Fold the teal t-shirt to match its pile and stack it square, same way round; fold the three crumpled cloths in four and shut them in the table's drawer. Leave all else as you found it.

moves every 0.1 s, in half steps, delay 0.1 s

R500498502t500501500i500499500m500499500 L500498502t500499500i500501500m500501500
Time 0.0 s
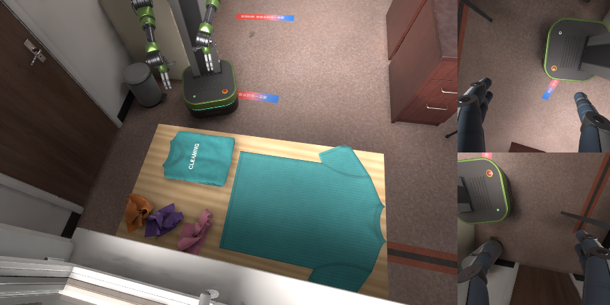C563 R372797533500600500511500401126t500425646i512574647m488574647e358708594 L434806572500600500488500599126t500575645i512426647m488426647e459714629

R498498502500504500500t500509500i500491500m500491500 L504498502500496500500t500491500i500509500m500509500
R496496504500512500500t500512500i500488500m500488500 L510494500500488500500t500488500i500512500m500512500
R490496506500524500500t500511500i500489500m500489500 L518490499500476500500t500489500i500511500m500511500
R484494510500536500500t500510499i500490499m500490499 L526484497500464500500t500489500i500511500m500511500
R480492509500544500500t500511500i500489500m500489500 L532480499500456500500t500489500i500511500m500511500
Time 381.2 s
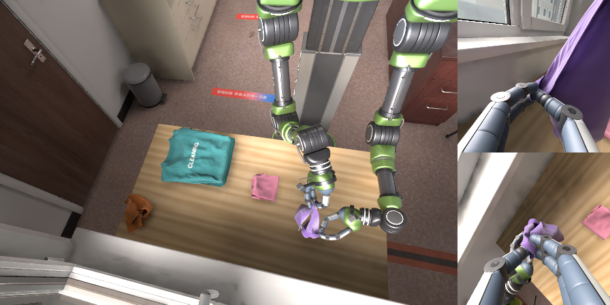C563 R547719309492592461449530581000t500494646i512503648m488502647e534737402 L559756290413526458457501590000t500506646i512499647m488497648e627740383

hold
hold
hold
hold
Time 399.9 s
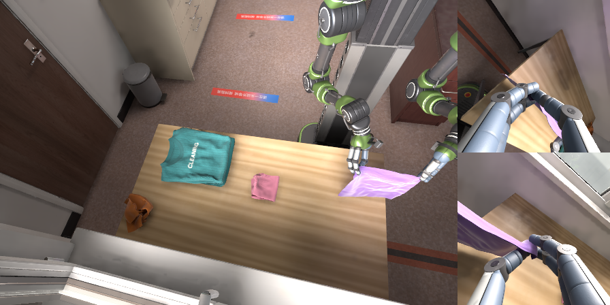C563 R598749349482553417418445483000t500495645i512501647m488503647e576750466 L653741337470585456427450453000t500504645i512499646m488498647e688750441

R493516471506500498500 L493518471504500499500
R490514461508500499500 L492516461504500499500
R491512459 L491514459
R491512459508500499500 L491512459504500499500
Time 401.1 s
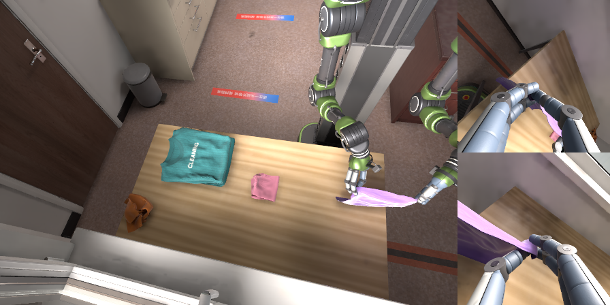C563 R594756329483563424417450477000t500495645i512501647m488503647e580750446 L648748317471588462426454451000t500504646i512499646m488498647e686750422

R493502473504500499500 L493502473502500499500
R495500485
L498498494
hold
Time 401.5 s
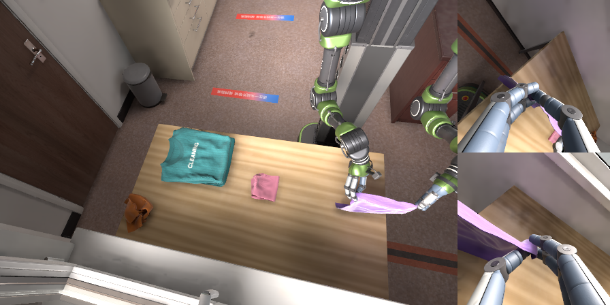C563 R593756324483564425416451476000t500495645i512501647m488503647e580749440 L648749312471588463426455450000t500504646i512499646m488498647e685750417

hold
hold
hold
hold
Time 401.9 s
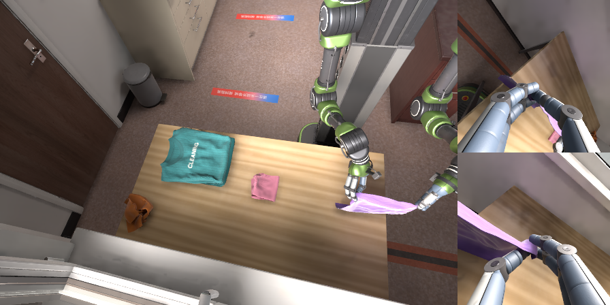C563 R593756324483564425416451476000t500495645i512501647m488503647e580749439 L647749312471588463426455450000t500504646i512499646m488498647e685750417

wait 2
R499504496 L499504498
R499510490 L497510490502500499500
R496516480502498499500 L496518480
R495522472 L493522473504500499500
R494526468 L495526470
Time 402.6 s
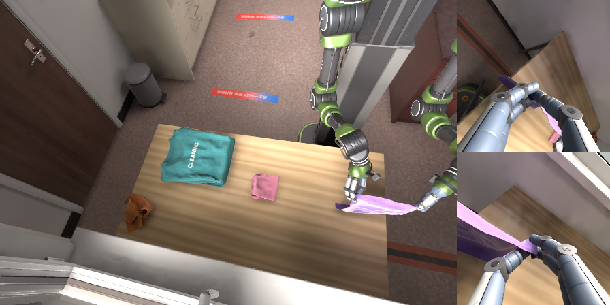C563 R593758323484564425416451476000t500495645i512501647m488503647e580749438 L647751311471589464425456450000t500504646i512499646m488498647e685749416

R494528466502500499500 L494528468504500499500
R494528468 L494528468
R494526466502500499500 L494528468504500499500
R494526466502500499500 L495528470
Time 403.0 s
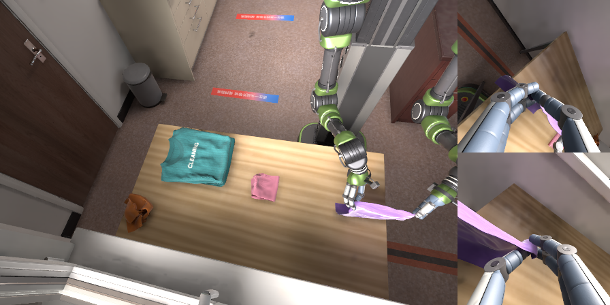C563 R592763317484566426416452475000t500495645i512501647m488503647e580749434 L646755305472590466425457449000t500504646i512499646m488498647e685749412

R494526466 L494528468504500499500
R494528468502500499500 L495530470
R497530470504500499500 L493530471
R495532472 L495532472502500499500
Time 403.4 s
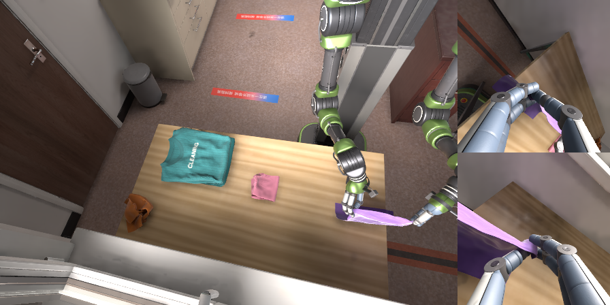C563 R591767311484566427416452474000t500495645i512501647m488503647e580747430 L645760300472591468425459448000t500504646i512499646m488498647e684748407

R495530470504500501500 L495532472
R495532470 L496534474502500499500
R495532470504500499500 L495534472502500499500
R495532472504500499500 L496534474
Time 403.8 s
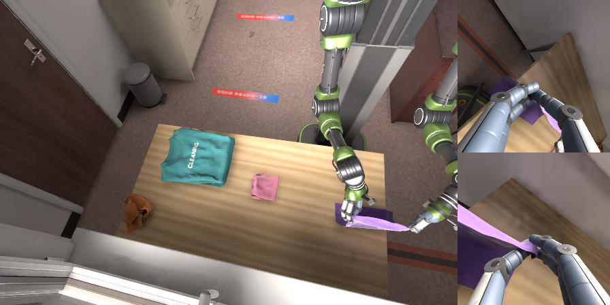C563 R590773306484568429416453473000t500495645i512501647m488503647e580746425 L644766295473591469425460448000t500504646i512499646m488498647e684747404

R493532473 L496534474502500499500
R495530472504500499500 L496532474502500499500
R496530474 L497532476
R499524490 L499526492
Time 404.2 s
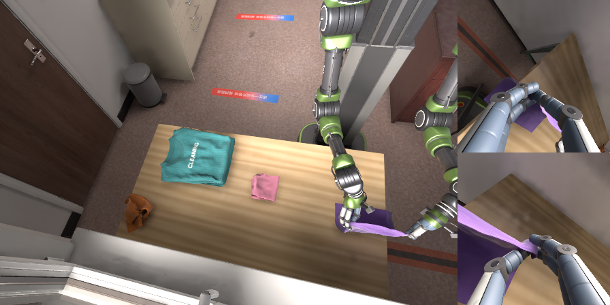C563 R589778301485570430416454472000t500495645i512501647m488503647e580744421 L644772290473592470425461448000t500504646i512499646m488498647e683746400

R502516508 L502518512
R506508525 L506510532
R507502536 L508504544500500500500
R508500539 L511504547
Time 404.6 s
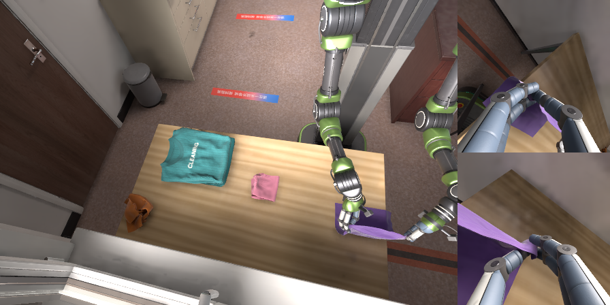C563 R589782300485570431415454472000t500495645i512501647m488503647e580744420 L644776290473592471424461447000t500504646i512499646m488498647e683746401

R508500539 L511504547
R508502537 L510508545
R505506536 L508510544
R505510534 L507514542
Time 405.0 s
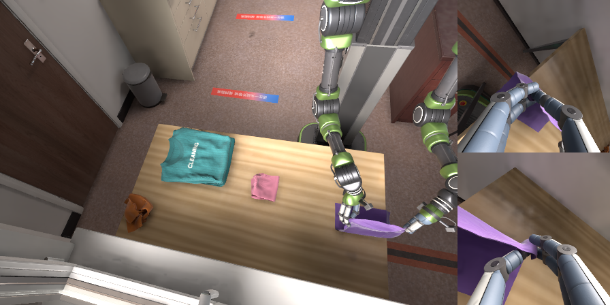C563 R591782306485570431415454472000t500495645i512501647m488503647e580746426 L646777298473592471424461447000t500504646i512499646m488498647e684748408

R505514534 L507518542498500501500
R506514532 L507522542
R506516532 L507522542496500501500
R506516532 L507524542
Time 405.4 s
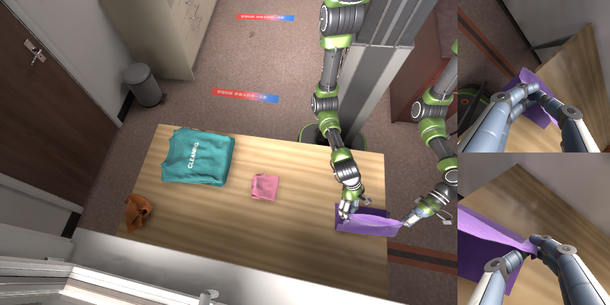C563 R592784312485570431415454472000t500495645i512501647m488503647e580748431 L647780304473591470425460448000t500504646i512499646m488498647e685749415

R506518532 L508524539496500501500
R506518532 L508526537
R505518530 L508528537496500501500
R505522528 L507530536496500501500
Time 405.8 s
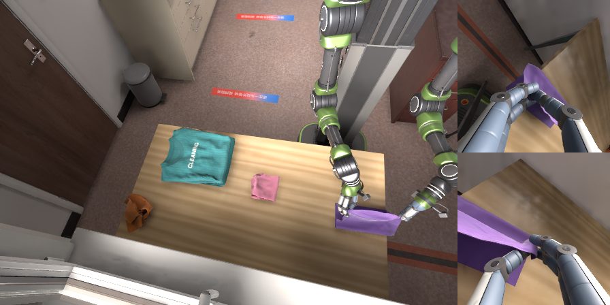C563 R593787317485570431415454472000t500495645i512501647m488503647e580749436 L648784311472591469425459448000t500504646i512499646m488498647e686750423

R503524524 L506532534494498502500
R503526524 L506534532494498502500
R503526522 L505534530494498502500
R502522520 L504530526494500500500
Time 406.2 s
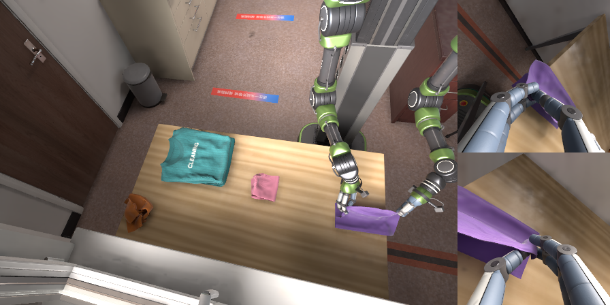C563 R593791321485570431416454472000t500495645i512501647m488503647e580750441 L649790316472590466425457449000t500504646i512499646m488498647e687751430

R503516516 L502522520
R501508510 L502514514
hold
hold
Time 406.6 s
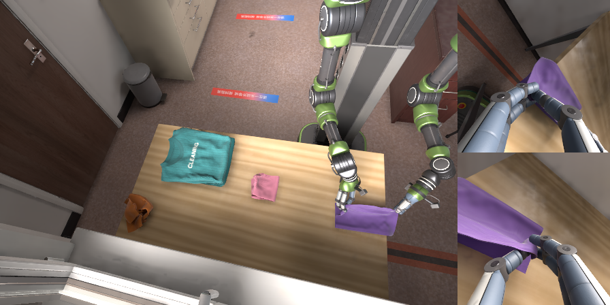C563 R594795324485570431415454472000t500495645i512501647m488503647e580750443 L650794319472589464426456450000t500504646i512499646m488498647e687751435

hold
hold
R499496498 L499492498
R499492496 L498486494
R497486490 L496478489
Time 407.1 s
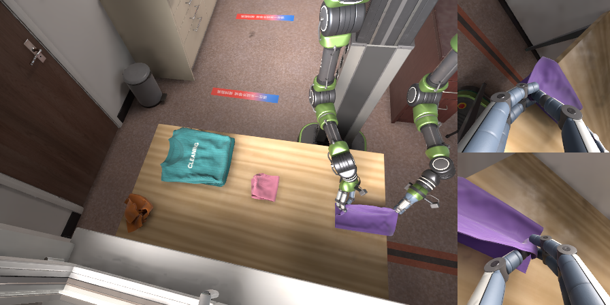C563 R594795323485570431415454472000t500495645i512501647m488503647e580750443 L650794320472589464425456450000t500504646i512499646m488498647e687751435

R496480487 L495472485
R495478483 L496468482
R495478483502500499500 L496466480
R494478481 L496468480499500503500
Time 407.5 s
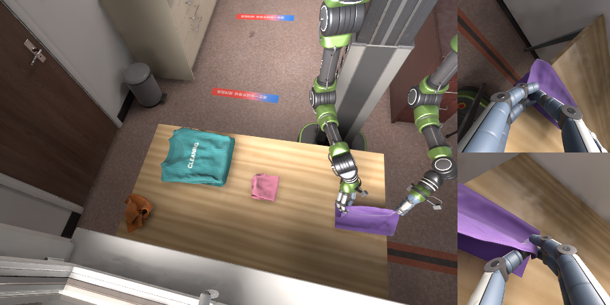C563 R593792321485570431415454472000t500495645i512501647m488503647e580750441 L649790317472589464425456450000t500504646i512499646m488498647e687751432

R496478480 L495470478
R495484477 L496476474
R493490473 L495482470
R492494469 L494488466
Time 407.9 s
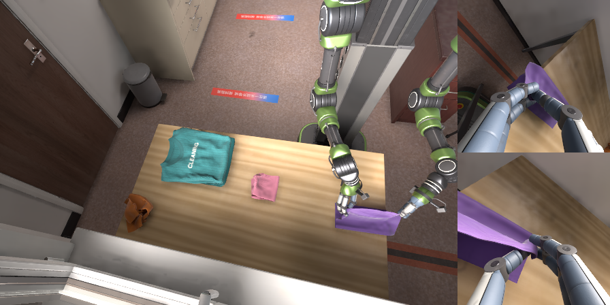C563 R592789317485571431415455472000t500495645i512501647m488503647e580749437 L648785313471588463426455450000t500504646i512499646m488498647e687751428

R493496471 L494490468
R497502484 L496502482
R500510500 L500514500
R502516512 L500526515
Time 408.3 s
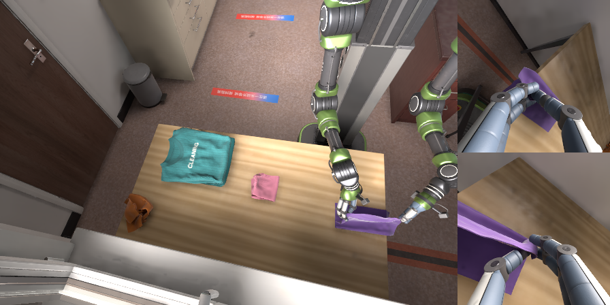C563 R591789313485571431415455472000t500495645i512501647m488503647e580748432 L648785308471588463426455450000t500504646i512499646m488498647e686750423

R502518518 L502530520
R502520520 L502532520
R502520520 L502530520
R503518516 L503526516
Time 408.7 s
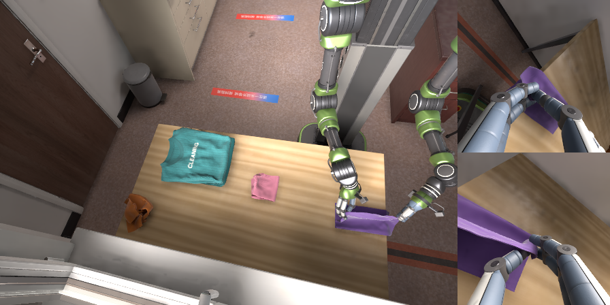C563 R592792315485571431415455472000t500495645i512501647m488503647e580749434 L648790311471588463426455450000t500504646i512499646m488498647e686751426

R502514512 L502520514
L501512510
hold
hold
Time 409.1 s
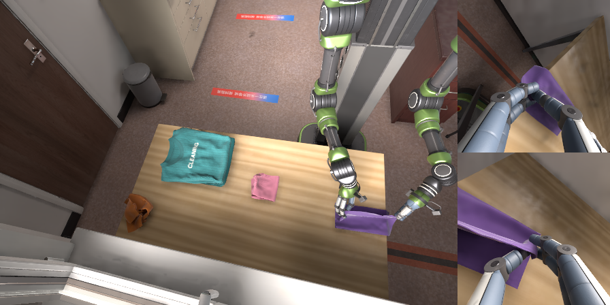C563 R592794317485571431415455472000t500495645i512501647m488503647e580749436 L648793313471588463426455450000t500504646i512499646m488498647e687751428

hold
R500496500 L499494498
R499492496 L498486492
R499484492 L498474486
R498480488 L496468480499500498500
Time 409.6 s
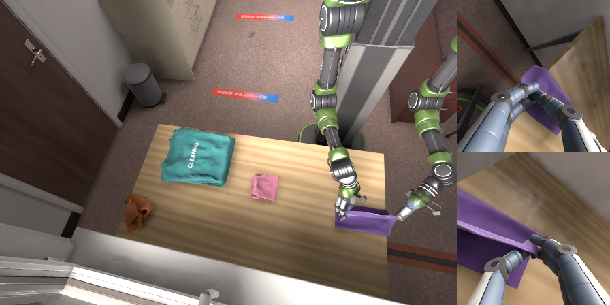C563 R592794316485571431415455472000t500495645i512501647m488503647e580749436 L648792312471588463426455450000t500504646i512499646m488498647e687751428

R498478486 L495462478
R496478487 L495462477
R495476485499500503500 L495460477
R497476484 L495462477
